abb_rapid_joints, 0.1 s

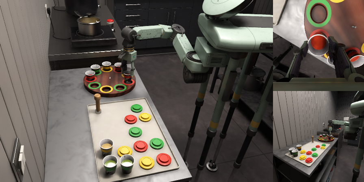R joints 86 104 -74 118 -70 97 -14, 593 -159 911, 0 0 -100, 77 -64 0, 50. Torso joints 585. Base. Camera 626 1120 1657, -6 -82 -57, -100 4 5
MoveAbsJ [85.5,103.8,-73.7,118.4,-69.7,97.2,-14.1], vmax, fine, tool0;
g_MoveTo 50.3;
Set_torso [585.0];
Set_base [0.0,0.0,0.0];

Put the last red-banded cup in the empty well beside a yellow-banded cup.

MoveAbsJ [86.8,103.4,-74.5,118.5,-70.7,96.8,-15.6], vmax, fine, tool0;
g_MoveTo 46.1;
Set_base [-0.1,-0.1,0.0];
